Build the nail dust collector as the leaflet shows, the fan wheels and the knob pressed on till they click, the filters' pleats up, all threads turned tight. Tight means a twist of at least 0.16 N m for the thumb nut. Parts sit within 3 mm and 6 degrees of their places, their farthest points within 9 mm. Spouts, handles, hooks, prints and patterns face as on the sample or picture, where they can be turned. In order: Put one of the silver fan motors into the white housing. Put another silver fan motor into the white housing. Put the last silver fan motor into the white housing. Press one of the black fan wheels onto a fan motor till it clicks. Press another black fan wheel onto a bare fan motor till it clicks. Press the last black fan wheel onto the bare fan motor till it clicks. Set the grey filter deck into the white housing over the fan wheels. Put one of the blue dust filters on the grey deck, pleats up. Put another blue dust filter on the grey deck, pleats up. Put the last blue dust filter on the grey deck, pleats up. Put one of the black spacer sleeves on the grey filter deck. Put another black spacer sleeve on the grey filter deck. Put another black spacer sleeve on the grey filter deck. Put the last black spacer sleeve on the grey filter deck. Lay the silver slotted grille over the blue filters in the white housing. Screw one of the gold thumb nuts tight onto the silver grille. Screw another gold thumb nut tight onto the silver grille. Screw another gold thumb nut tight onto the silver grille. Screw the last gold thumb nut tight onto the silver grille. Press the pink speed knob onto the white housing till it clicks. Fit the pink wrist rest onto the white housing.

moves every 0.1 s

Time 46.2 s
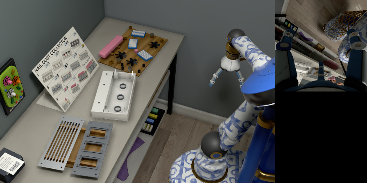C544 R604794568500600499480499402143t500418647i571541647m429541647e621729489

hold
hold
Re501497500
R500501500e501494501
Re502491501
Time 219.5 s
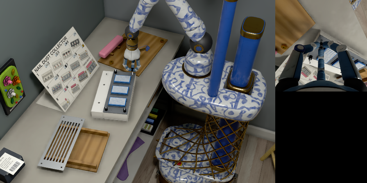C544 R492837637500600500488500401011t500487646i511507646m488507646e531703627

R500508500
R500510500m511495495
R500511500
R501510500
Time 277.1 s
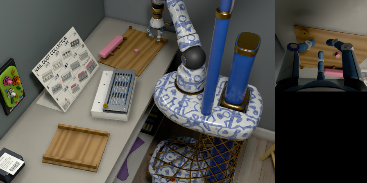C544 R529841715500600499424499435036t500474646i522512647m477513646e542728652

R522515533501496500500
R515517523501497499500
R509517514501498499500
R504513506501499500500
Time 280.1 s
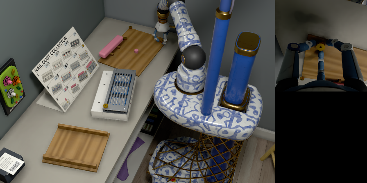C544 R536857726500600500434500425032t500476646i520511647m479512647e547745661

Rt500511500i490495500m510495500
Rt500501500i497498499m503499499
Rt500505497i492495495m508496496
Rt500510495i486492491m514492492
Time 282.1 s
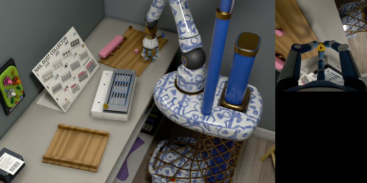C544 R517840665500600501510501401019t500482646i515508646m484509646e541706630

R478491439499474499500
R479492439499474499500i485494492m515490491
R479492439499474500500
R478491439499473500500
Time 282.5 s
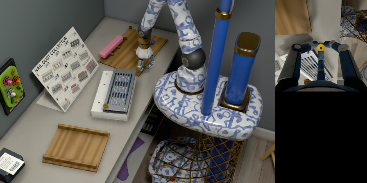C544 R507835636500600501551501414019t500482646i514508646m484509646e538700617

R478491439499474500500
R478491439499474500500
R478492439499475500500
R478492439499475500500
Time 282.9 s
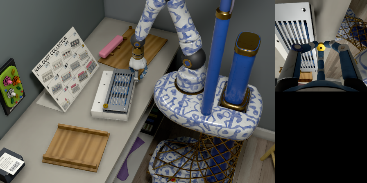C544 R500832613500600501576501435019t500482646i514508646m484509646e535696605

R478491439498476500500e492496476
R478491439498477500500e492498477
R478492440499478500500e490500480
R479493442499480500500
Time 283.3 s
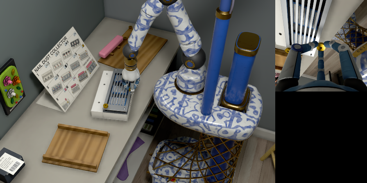C544 R492828588500600501594500465019t500482646i514508646m484509646e532695595

R481495448499483500500
R484498456499486500500
R488501466499489501500
R492505477499492501500
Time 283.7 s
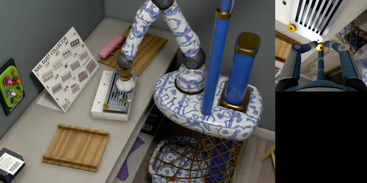C544 R485828568500600501599500488019t500482646i514508646m484508646e527697589

R494505486499496500500
R497503494499498500500
Ri486493493m516491491
hold
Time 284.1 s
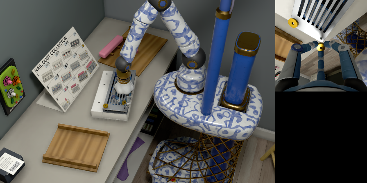C544 R484829565500600500600500491019t500482646i514508646m484509646e524698588

hold
hold
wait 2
R499501502
R498504504
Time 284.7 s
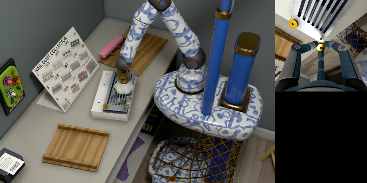C544 R484829566500600500600500490019t500482646i515508646m484509646e524698588

R498509504
R499513501
R500514500
R501512500
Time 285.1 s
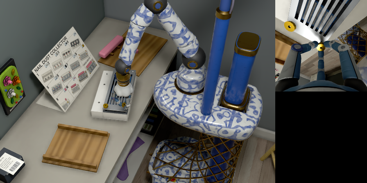C544 R483835567500600500600500490019t500482646i515508646m484509646e519701588

R500508500
R500505500
R500504500
R500503500
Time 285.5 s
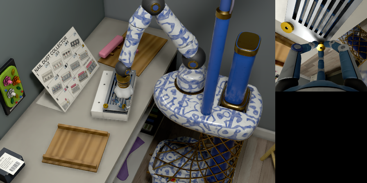C544 R483837567500600500600500490019t500482646i515508646m484509646e517702587

R500503500
R500503500
R500502500
R500502500
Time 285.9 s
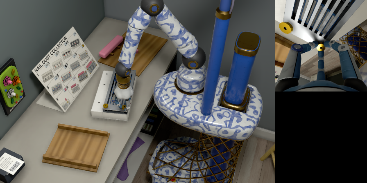C544 R483838567500600500600500490019t500482646i515508646m484509646e516703587

hold
hold
R501500501500525500500
R501500501499549500500
R500500500499559500500i486495494
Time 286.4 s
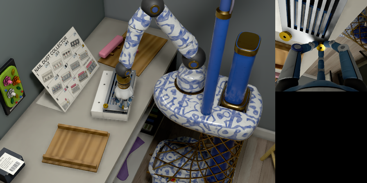C544 R484839567500600500590500457019t500482646i515508646m484509646e516703584

R500500501499560500500
R500500500499560500500
R501500500499560500500
R501500500499560500500e503500480
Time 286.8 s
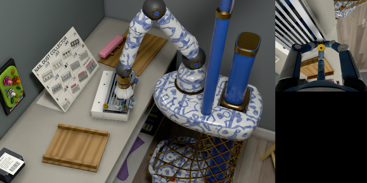C544 R484839567500600500525500403019t500483646i515509646m484510646e518702578

R500500500499560500500
R500500500499560500500
R500500500499560500500
R500500500499560500500i485494492m515489491
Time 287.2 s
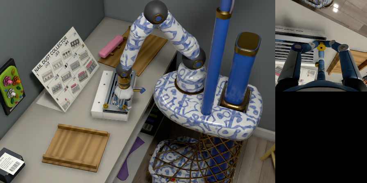C544 R484839566500600500441500420019t500483646i515509647m485510646e519702570

R500500500499560500500
R500500501499559500500
R500500501499559500500
R500500501499560500500e504504479
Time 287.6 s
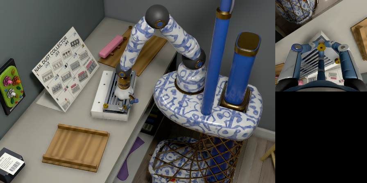C544 R484839566500600500400500494019t500483646i515509646m485509646e521703563

R500500501499560500500
R500500501500560500500
R500500501500560500500
R500500501499560500500
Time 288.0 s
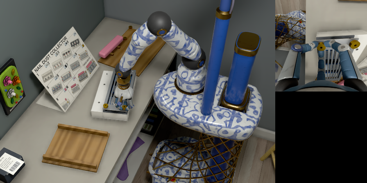C544 R483839566500600500432500574019t500483646i515508646m485509646e522705554

R501500502499560500500
R501501502500559500500
R501500502500559500500
R501500502500560500500e505511476
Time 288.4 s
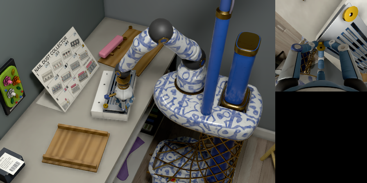C544 R483839566500600500502500600019t500482646i515508646m485509646e524708546

R501501502500556500500
R501500501500535500500t500512494i485497493m514490491
R502500501500514500500
hold
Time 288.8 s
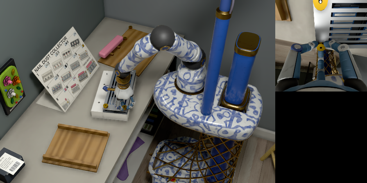C544 R483839566500600499562501579019t500482646i514508646m484508646e525711540

hold
R502500502500523500500t500509496i489497495m511493494
R502500502500548500500t500503499i496499499m504498499
R502500501500560499500t500499500i501500500m500501500
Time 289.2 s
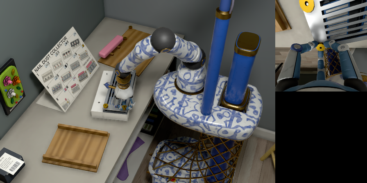C544 R483839566499600500585501553020t500481646i514508646m483508646e526713537

R502500501500553500500t500499500i501501500m499501500e504514480
R501501501500512500500t500499500i502502500
R501501500500466500500t500498500i502502500m498501500
R500500500500443499500t500496500i506504500m496502500
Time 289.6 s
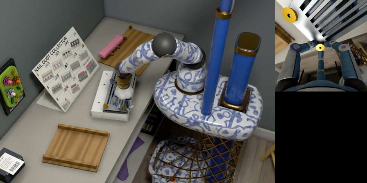C544 R483839567500600500594500534025t500479646i517509646m482509646e526714535

R500500500501439499500t500495500m496503500e497489518
R500500499501438500500t500495500
R500500500500438500500t500498500
R500499500500439500500e496490520
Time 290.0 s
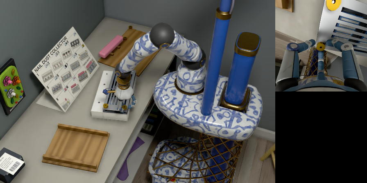C544 R483839566500600500531500595035t500473647i521512646m478512646e524709544

R500499500501439500500t500501500
R500500499501439500500
R500500500501439499500m500501500
R499499501500439499500
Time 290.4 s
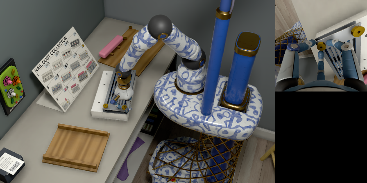C544 R484839566500600500446500584035t500474646i522512646m478512646e523706552

R500499500500439500500
R500500500500439500500
R500500500501439500500
R500500500501439500500e497497515
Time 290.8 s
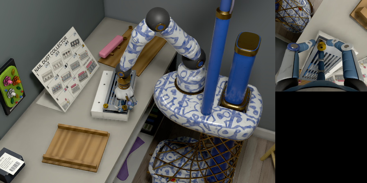C544 R484839566500600500400500510035t500474646i522512646m478513646e521703562

R500500500501439500500
R500500500501439499500
R500500500501439499500
R500500500501439500500
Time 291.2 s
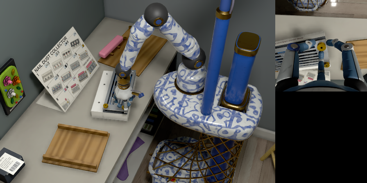C544 R484839566500600500430500428035t500474646i522512646m478513646e519703568

R500499500501439500500
R500499500501439500500
R500500500501440500500
R500500500501440500500e496501515
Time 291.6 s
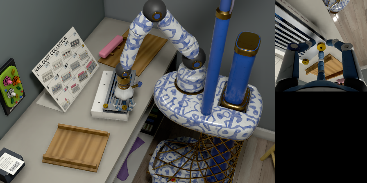C544 R484839566500600500513500401035t500474646i522512646m478513646e518702576

R500500500501439499500
R500500500501439499500
R500500500500443500500
R500500500500464500500
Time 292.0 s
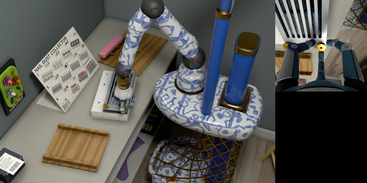C544 R483839566500600500584500447035t500474646i522512646m478513646e516703583

R501500500500487500500
hold
R500500500
R500500501500496500500t500503500i498499500m502499500
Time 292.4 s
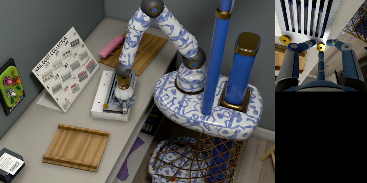C544 R484839566500600500590500457035t500474646i522512646m478513646e516703584

R500500500500475500500t500508500i493496500m506496500e500501504
R501499500501453500500t500512500i490495500m509494500
R500499500501442500500t500508500i493496500m507496500
R500499500501448500500t500502498i497498498m503498498
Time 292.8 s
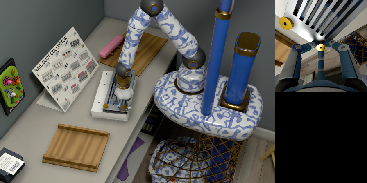C544 R483839566500600500599500512022t500482648i516509647m483509647e515704588

R500499500500488500500t500507495i492495494m509495494e498502511
R501500499499533500500t500512493i487491491m515492491
R500499500499557500500t500512494i487492492m514492492
R500498500499562500500m512492493
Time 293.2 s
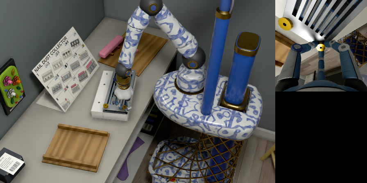C544 R484839566500600500599500488020t500482646i515508645m485510645e515704588

R500498500499562500500t500511495i487493493
R500498500499561500500
R500498500499561500500
R500498500500561500500
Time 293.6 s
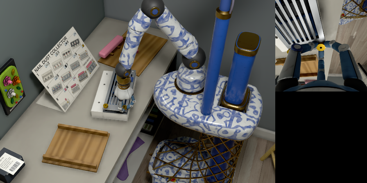C544 R484839566500600499552499415020t500482646i515508645m485509645e517703581

R500498501500561500500
R500498501499561500500e505499481
R500498501499561500500
R500498500499561500500
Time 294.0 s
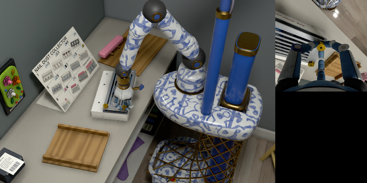C544 R484839566500600500466500406020t500482646i515509646m484510646e518702573

R500498501499561500500
R501498501499561500500
R501498501500561500500t500510495m512490492
R501498501500561500500
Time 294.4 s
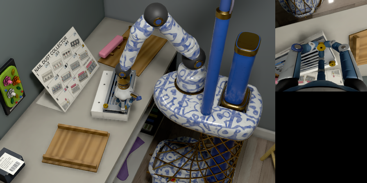C544 R483839566500600500405500468020t500483646i515509646m485510645e520703566

R501498501499561500500
R501499501499561500500
R501499501500561500500
R501498501500561500500e506504477
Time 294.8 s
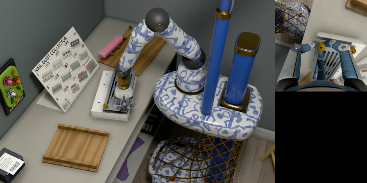C544 R483839566500600500416501555020t500482646i515508646m485509645e521704559

R501498501500561501500m511491493
R502498501500561501500
R502498501499560500500
R501499501499561500500
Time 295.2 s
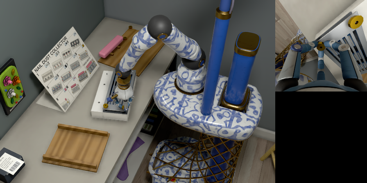C544 R483839566500600500490500599020t500482646i516508646m485508645e523707550

R501499501500561500500
R501498500500557500500
R501498500500536500500e505506485
hold
